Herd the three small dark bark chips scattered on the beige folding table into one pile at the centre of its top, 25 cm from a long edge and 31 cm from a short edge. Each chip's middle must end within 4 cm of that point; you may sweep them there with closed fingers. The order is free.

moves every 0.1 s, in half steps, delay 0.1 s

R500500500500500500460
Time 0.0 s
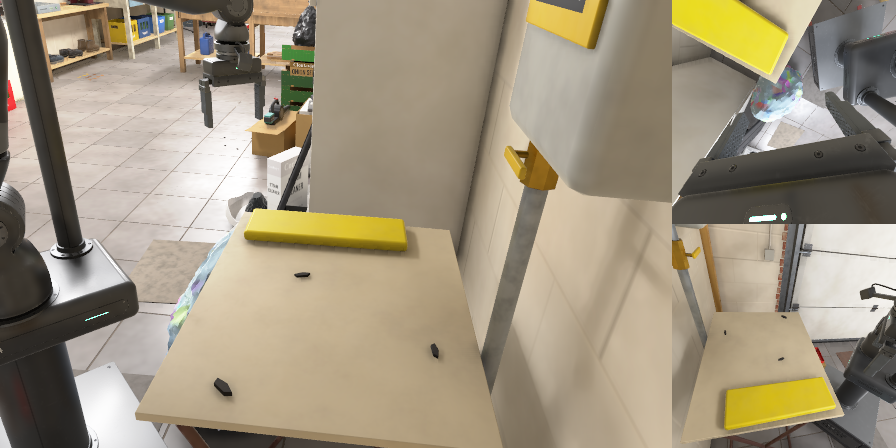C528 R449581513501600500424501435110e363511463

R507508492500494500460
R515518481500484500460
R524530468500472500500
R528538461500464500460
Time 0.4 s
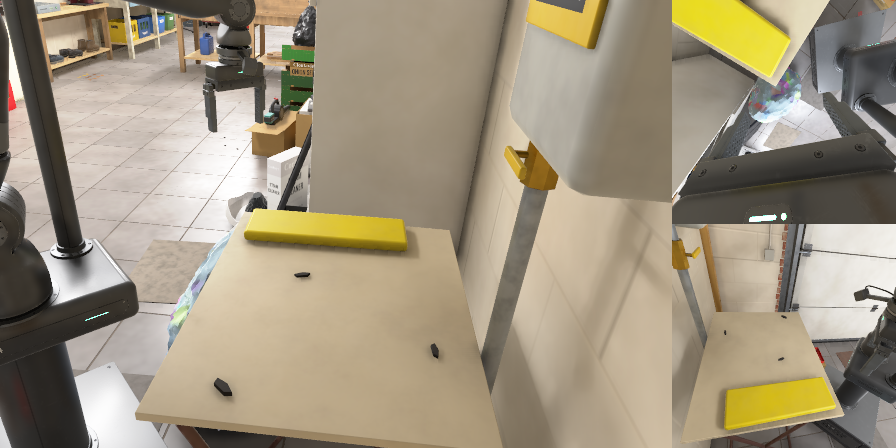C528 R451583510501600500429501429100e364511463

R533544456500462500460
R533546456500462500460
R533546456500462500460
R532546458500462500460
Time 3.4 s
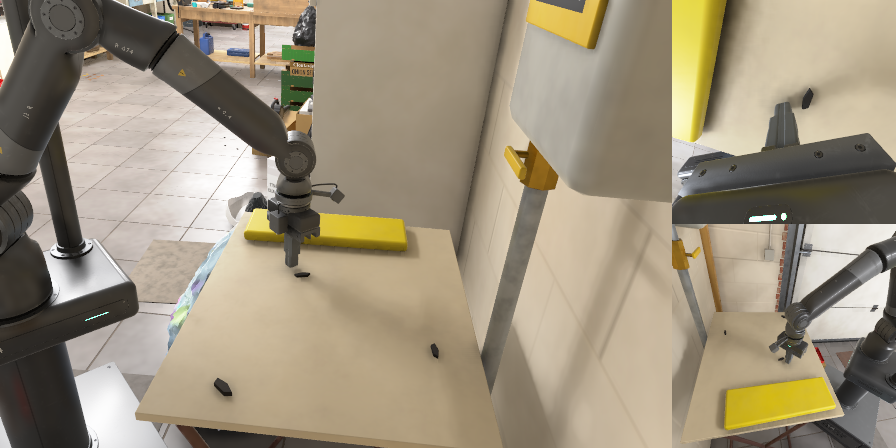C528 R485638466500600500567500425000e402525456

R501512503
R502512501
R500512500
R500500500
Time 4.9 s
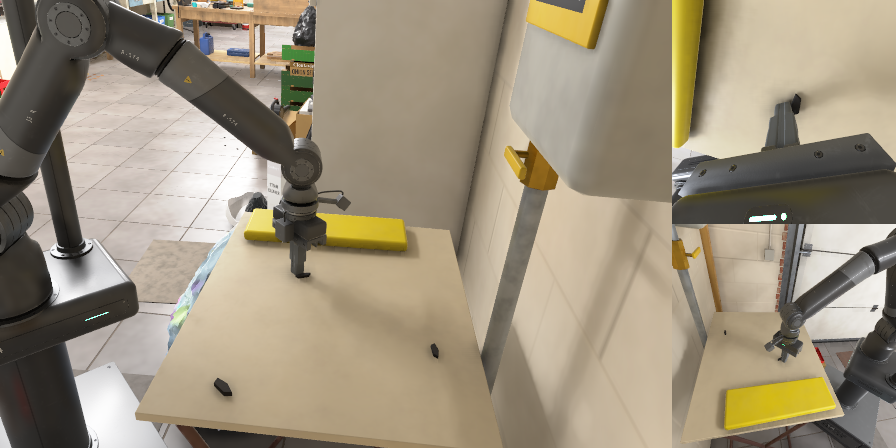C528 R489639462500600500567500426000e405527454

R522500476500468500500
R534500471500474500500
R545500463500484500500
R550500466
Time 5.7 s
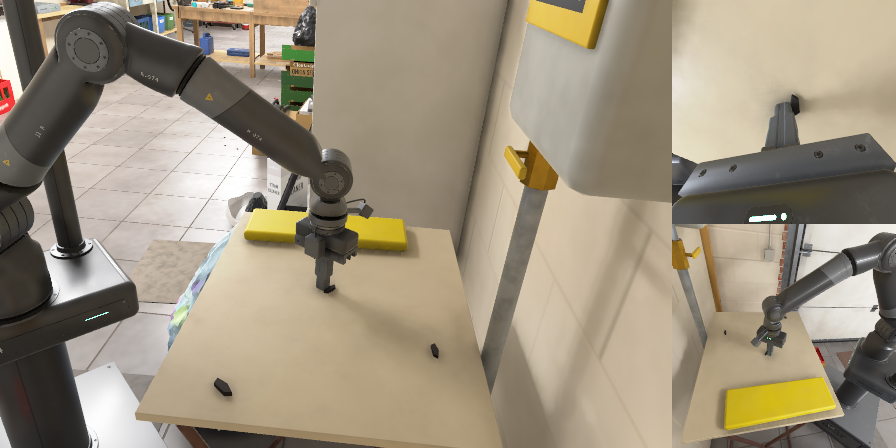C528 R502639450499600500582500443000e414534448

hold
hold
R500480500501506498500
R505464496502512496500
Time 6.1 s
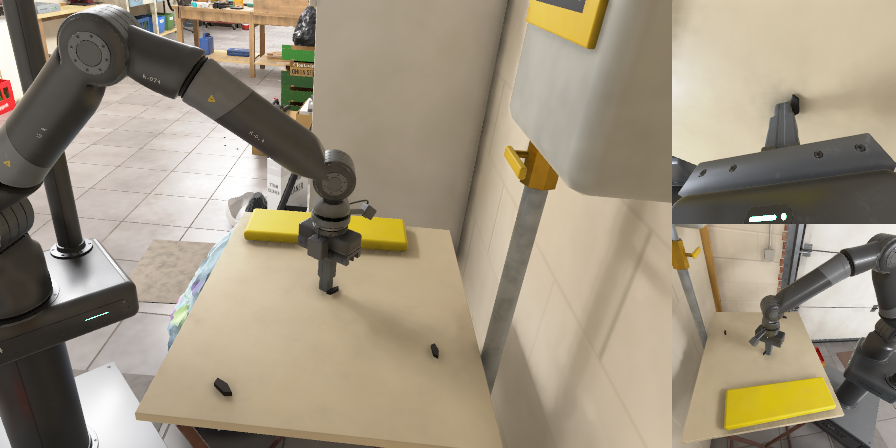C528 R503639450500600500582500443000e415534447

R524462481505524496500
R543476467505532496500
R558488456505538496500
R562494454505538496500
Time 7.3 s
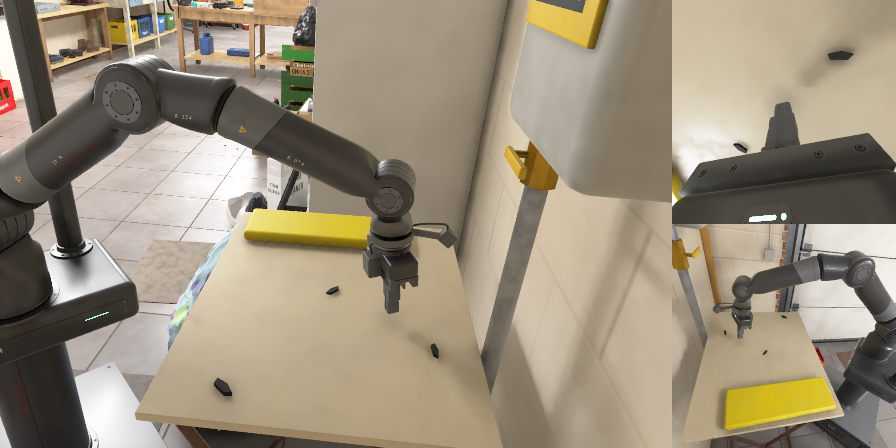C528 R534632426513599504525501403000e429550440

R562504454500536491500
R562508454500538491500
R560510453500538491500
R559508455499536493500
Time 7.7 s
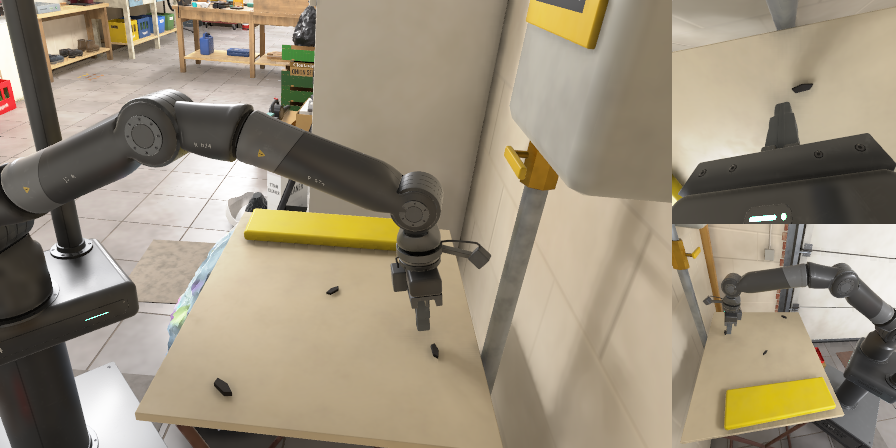C528 R546633416520598500499500400000e436562437

R554504459499532493500
R545502467498526495500
R527500480498516495500
hold
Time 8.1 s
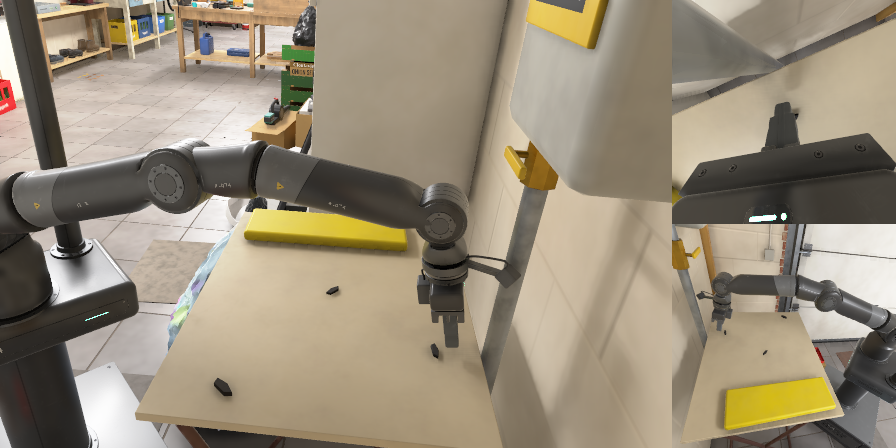C528 R556634408523597495479500402000e444579434

hold
hold
hold
R501514498
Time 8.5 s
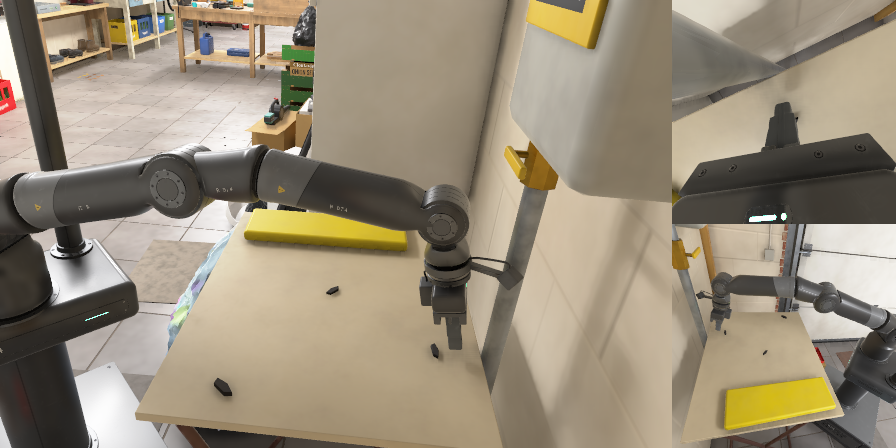C528 R556634408524597495477501403000e445581434

R497528496501502503500
R482528499502502505500
R469514506501504510500
R464502508505514512500
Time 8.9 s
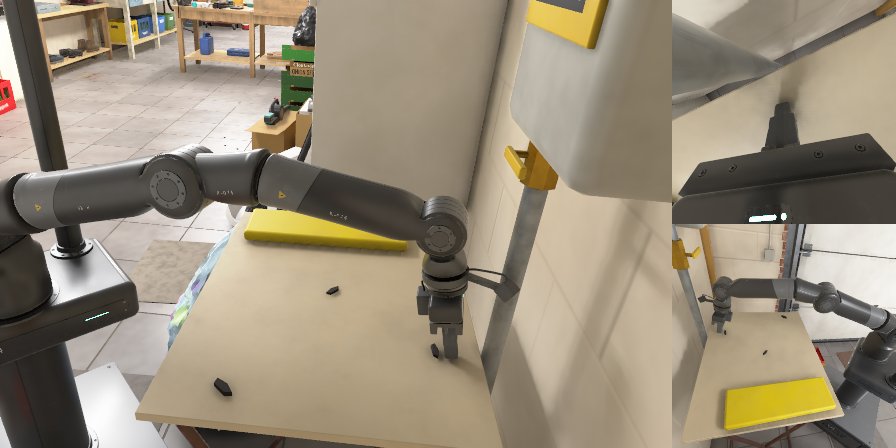C528 R554639408522598495476501403000e445581433

R467504507507524513500
R470500504508532511500
R476500507506536510500
R476502507506538510500
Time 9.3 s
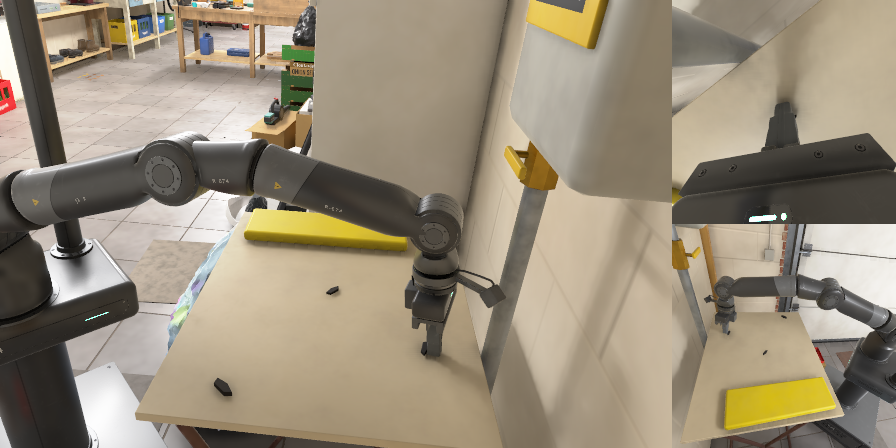C528 R548639409513599497460503408000e443577435

R476500510506536510500
R476500510506536510500
R476500514504534509500
R465500527503528511500e492470527
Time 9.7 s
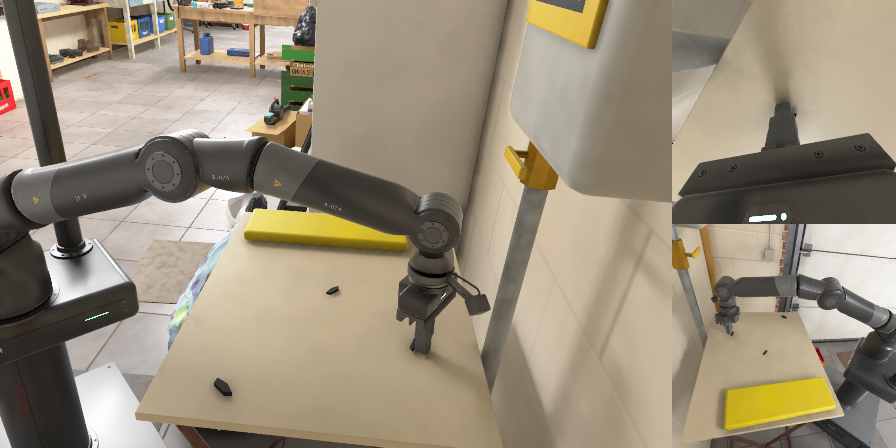C528 R544639411506600499438503422000e443576436

R456500540503518511500
R446500553
R441500559501502503500
R436498563
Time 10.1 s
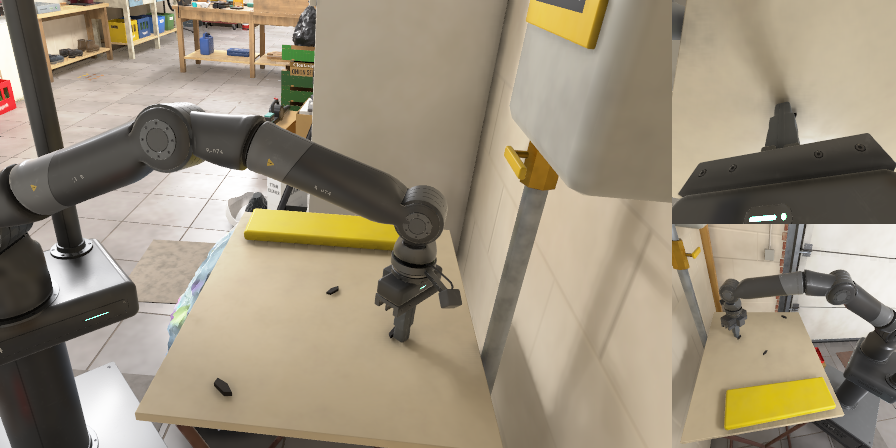C528 R534639419500600500429500429000e440566442

R437498561
R437498561
R440498561
R443498558
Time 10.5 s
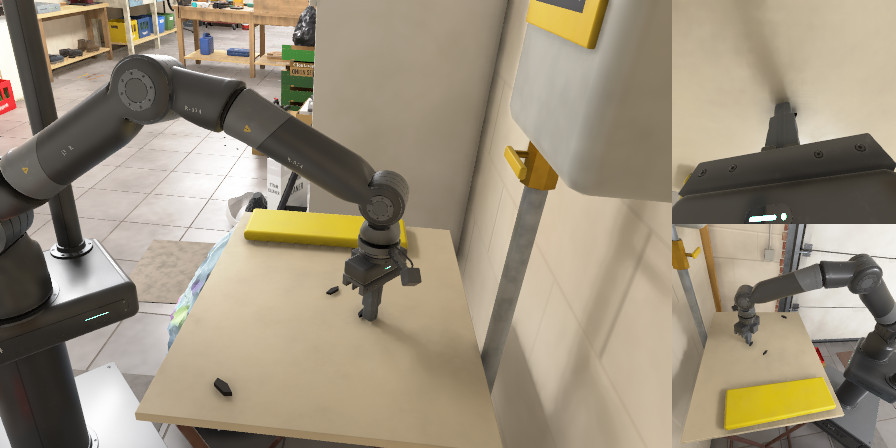C528 R522640432500600500429500429000e430550451

R449500552
R460500540
R473498529
R485498515
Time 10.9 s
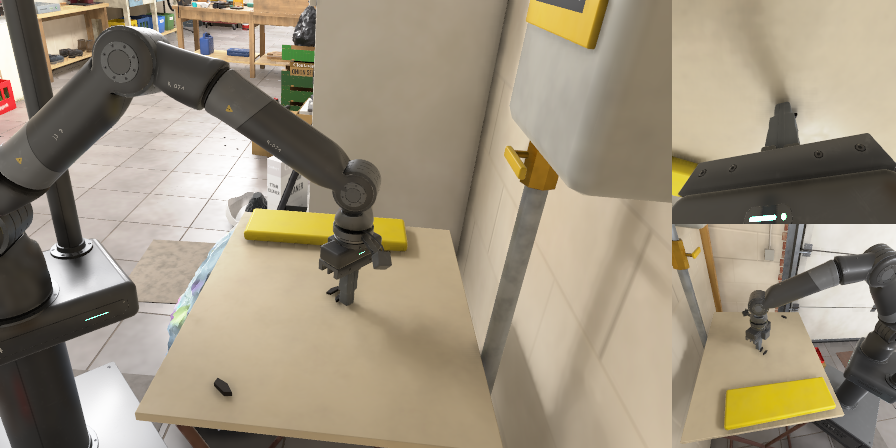C528 R512640441500600500429500429000e423541456

hold
hold
hold
R499480493
R495462479500498500500
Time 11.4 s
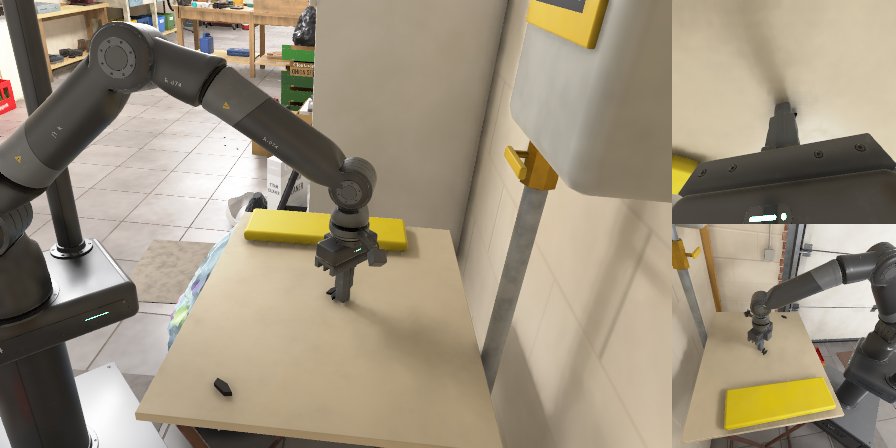C528 R511639442500600500429500429000e421540457

R472460451500496500500
R448476424500494500500
R430488407500492500500
R426496405500492500500
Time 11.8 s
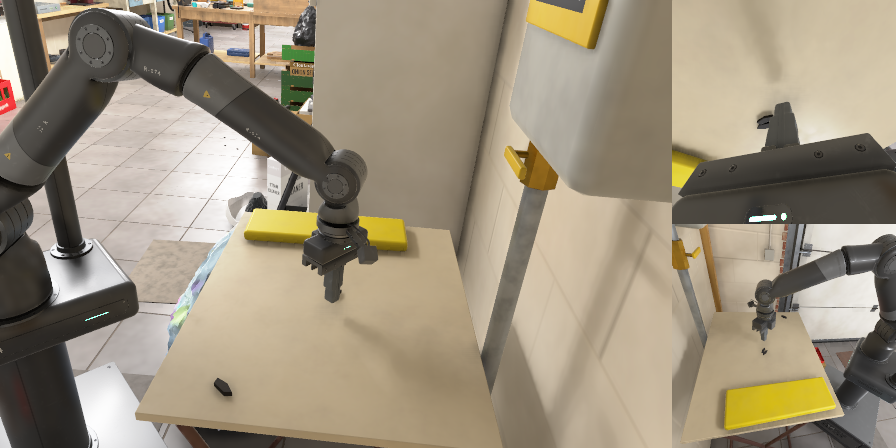C528 R504633431500600500432500427000e416535453

R423500406500492500500e460470469
R424500404500492500500
R425498407500490500500
R424498404499492502500
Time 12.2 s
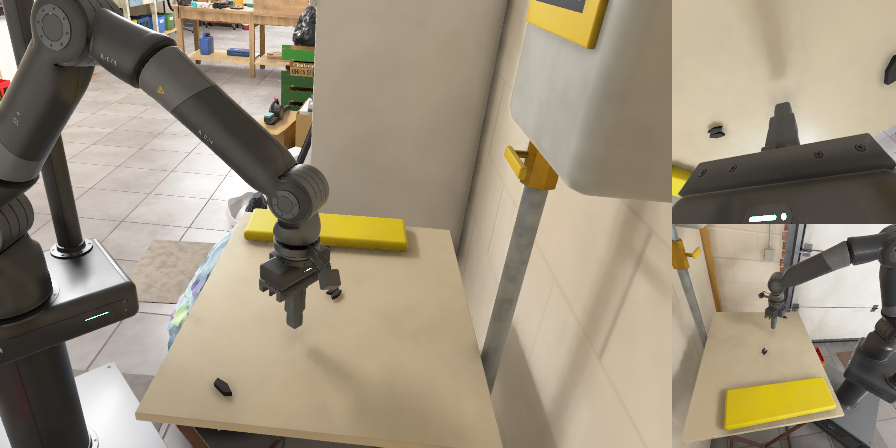C528 R489633412501600500436501423000e408529446

R425500407499492502500
R426502405500492500500
R427508408500490500500
R430510412500492500500
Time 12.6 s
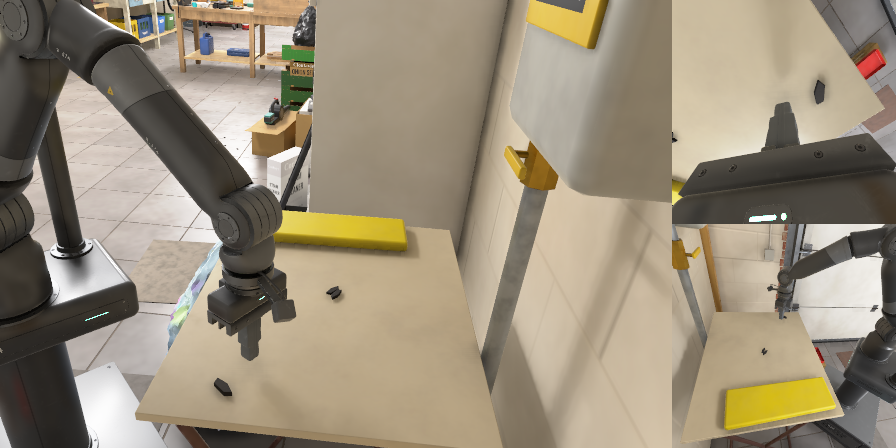C528 R474633393500600500441500419000e401525439

R442510427499494502500
R457504445500496500500
R477500471
hold
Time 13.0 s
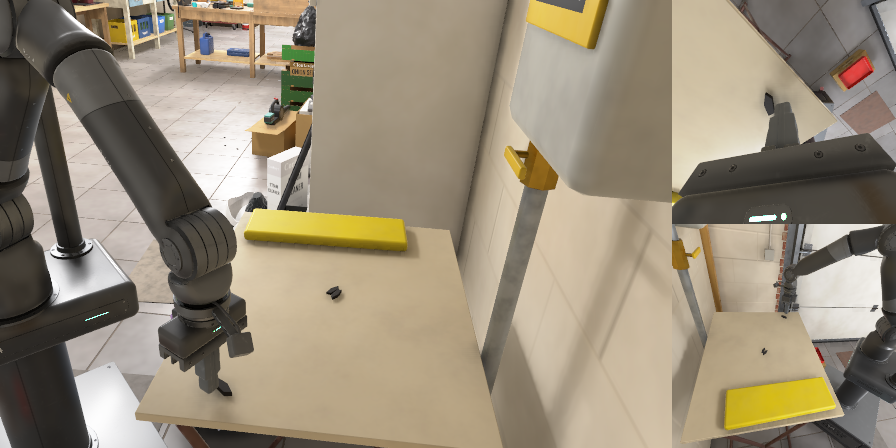C528 R463635379500600500445500417000e397524432

hold
R502500501499500502500
hold
hold
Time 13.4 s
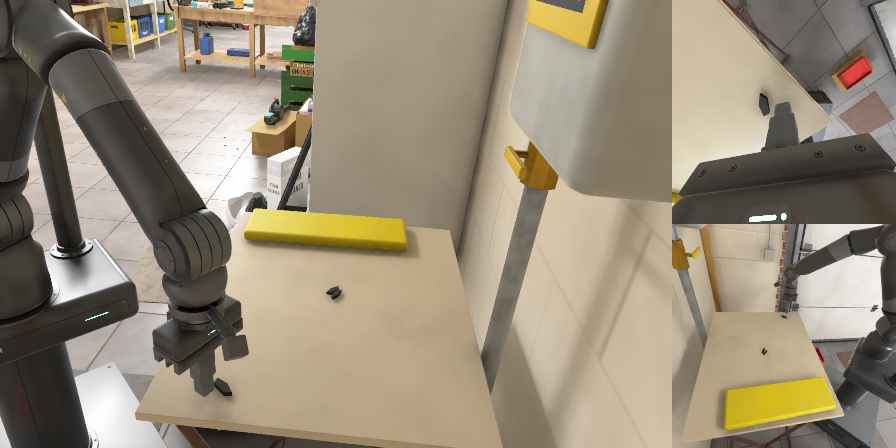C528 R463635378500600500445500417000e396524432

hold
R501514498
R503528499500498500500
R510528510
R518514526
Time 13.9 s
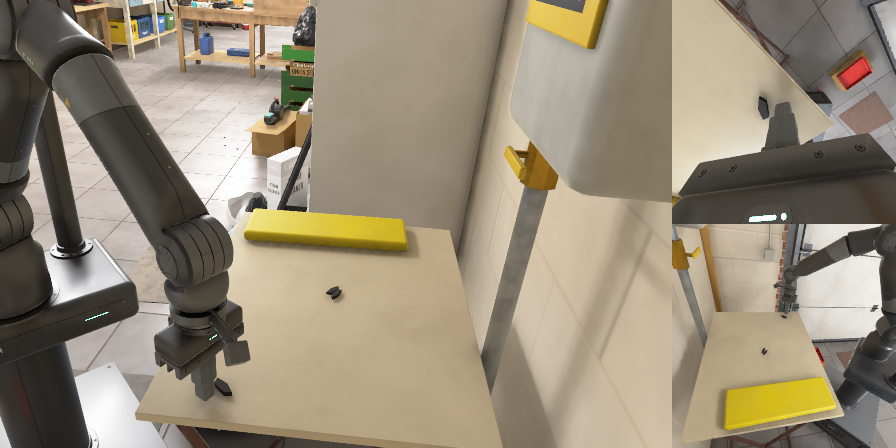C528 R463638378500600500445500417000e398525431

R526504537
R529500543
R535498553e513502527
R542498566
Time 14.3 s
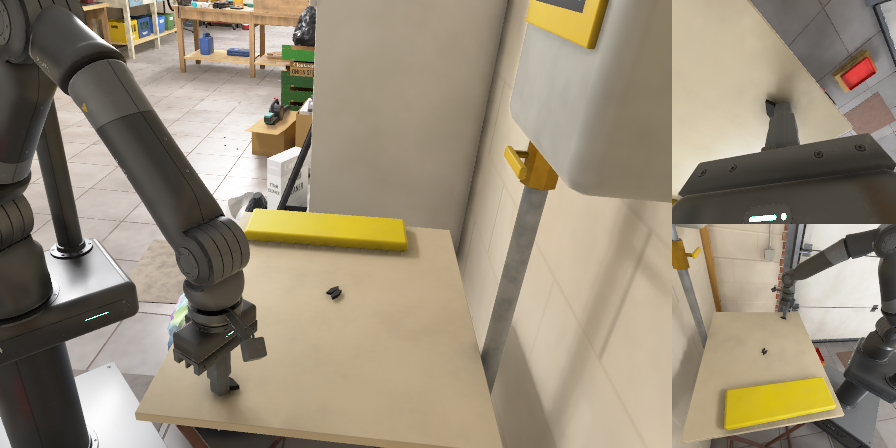C528 R468640384500600500445500416000e400526433

R545500572
R547500573
R547500573
R547500573
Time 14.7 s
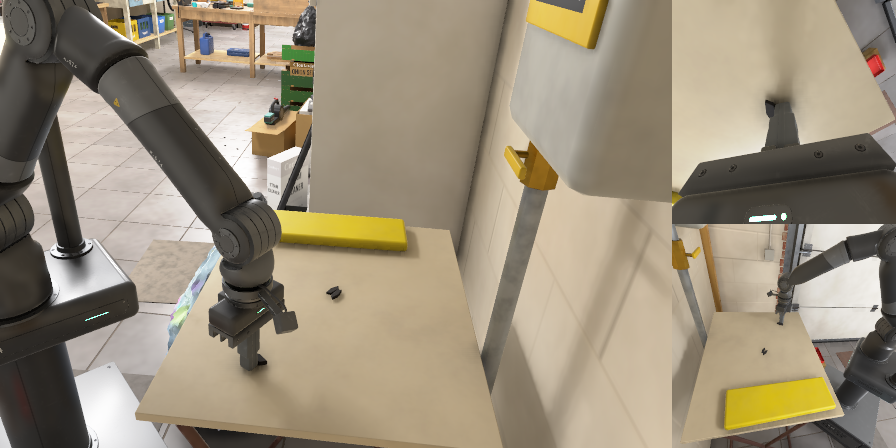C528 R476639398500600500445500416000e403527439

R547500573
R549500574
R549500574
R548500571
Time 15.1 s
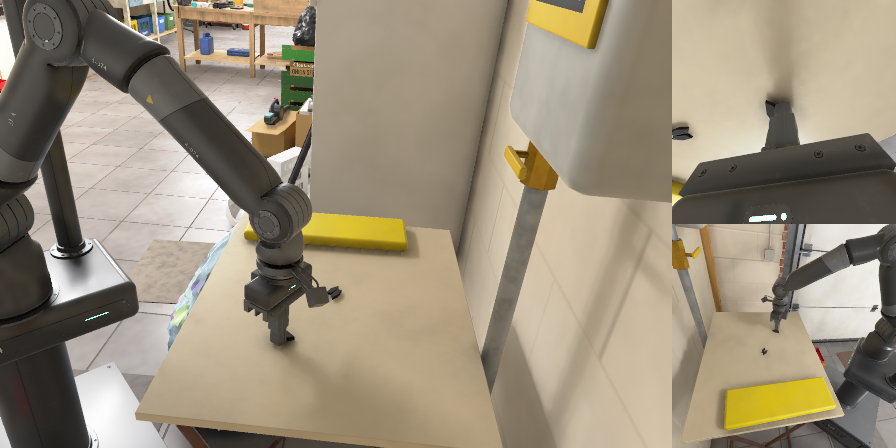C528 R486639413500600500445500416000e407529444

R548498571
R547500573
R544500569
R539500562
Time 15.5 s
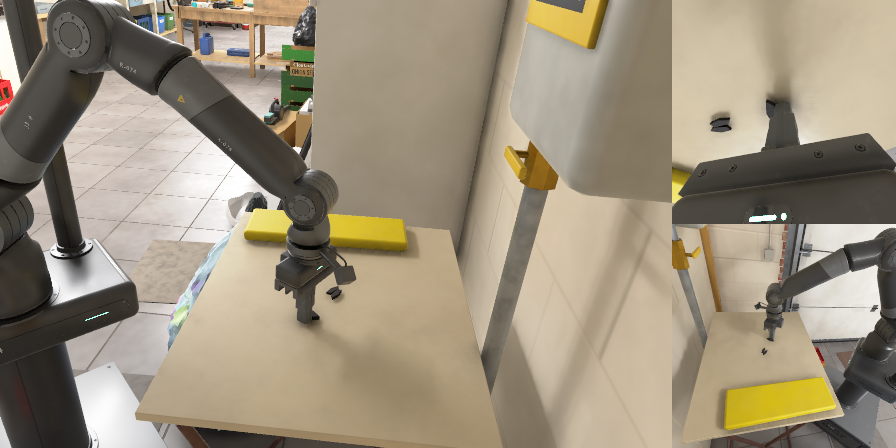C528 R496639427500600500445500416000e412532450

R531500548
R523500533
R511500517
hold
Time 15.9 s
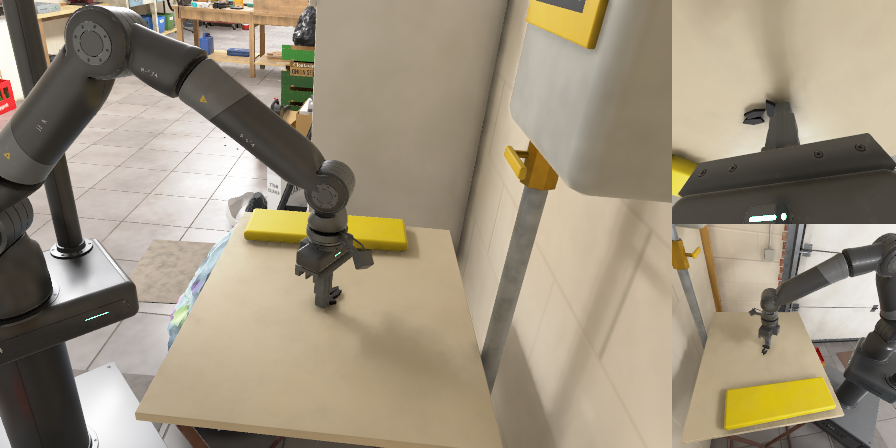C528 R502639438500600500445500416000e415535454

hold
hold
R497482496e492494507
R493462496500500500540
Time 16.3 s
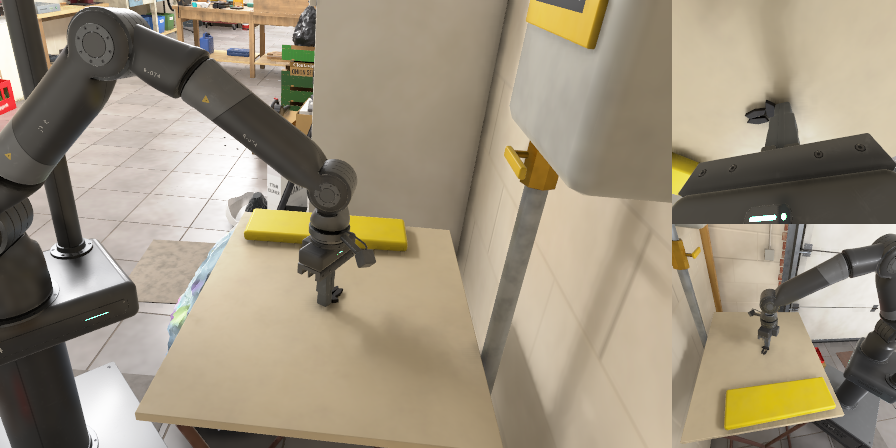C528 R503639438500600500445500416000e416535454

R488438498498500499540
R481424501500500500540
R473416504500500500540
R470416504500500500540
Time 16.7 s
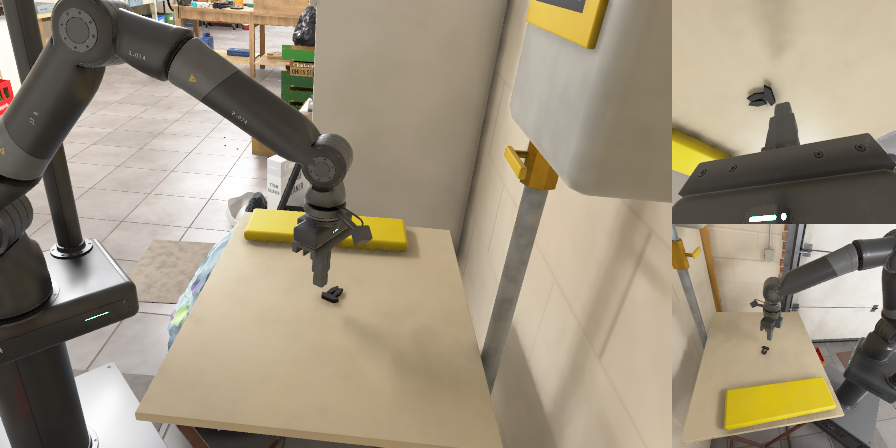C528 R500627438500600500445500416000e410530455

R467418507500500500540
R465422506500500500540
R468436505499500502540
R475452505499500502540
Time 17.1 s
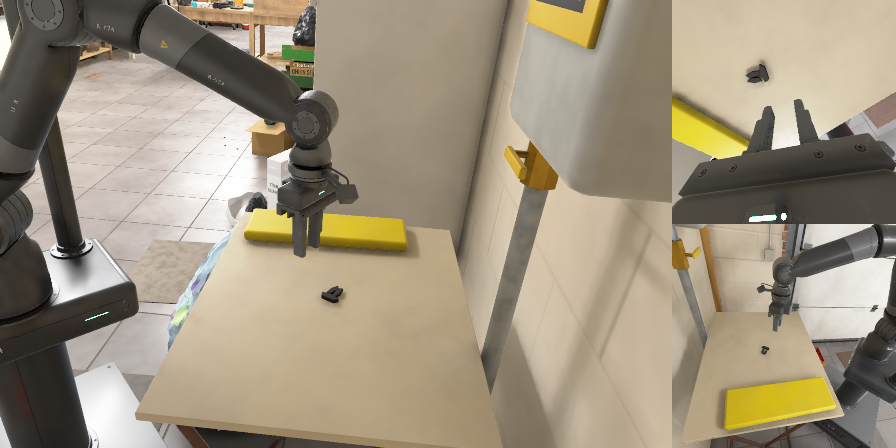C528 R493611439501600500445500416035e400523455

R486474504500500500540
R495490502500500500540
R501502503500500500540
R502502501500500500540
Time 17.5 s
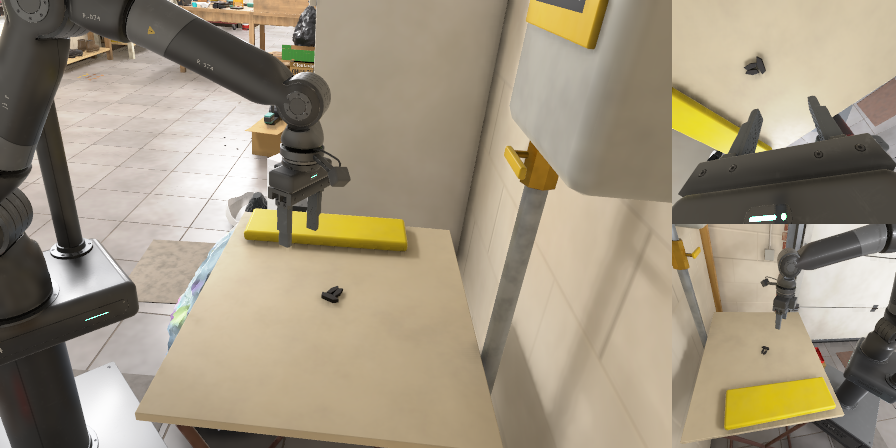C528 R490606439500600500445500416071e395521455

R500500500500500500535
hold
hold
hold
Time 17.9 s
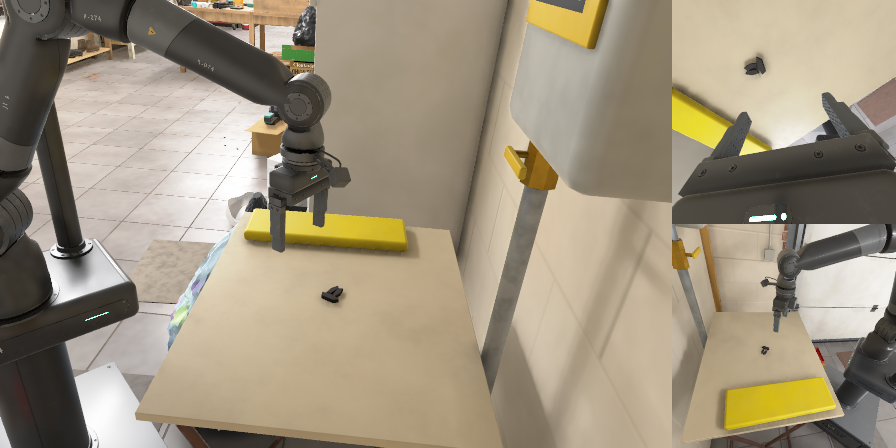C528 R490606439500600500445500416107e395521455

hold
hold
hold
hold
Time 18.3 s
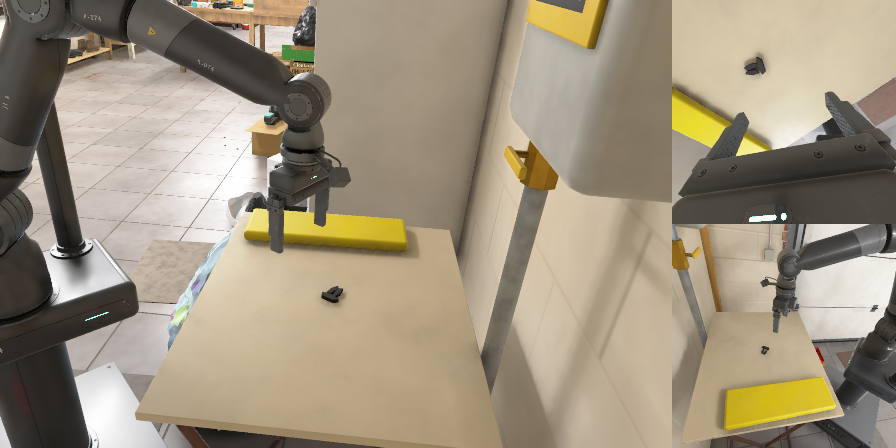C528 R490606439500600500445500416110e395521455

hold
hold
hold
hold
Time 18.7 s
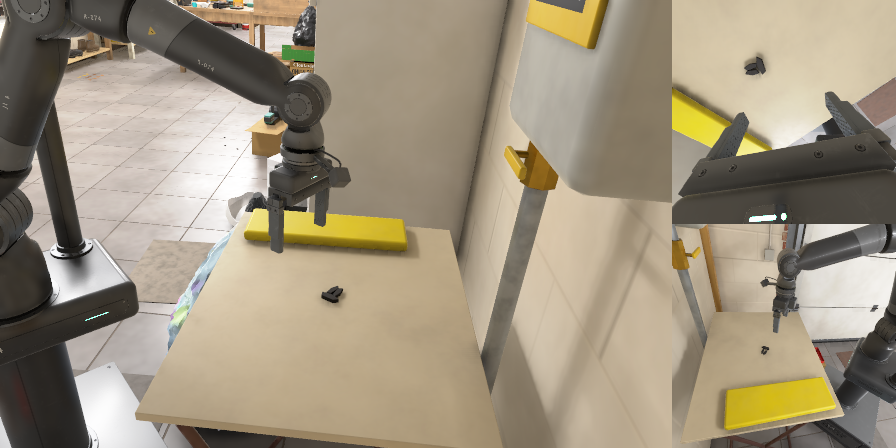C528 R490606439500600500445500416110e395521455

done
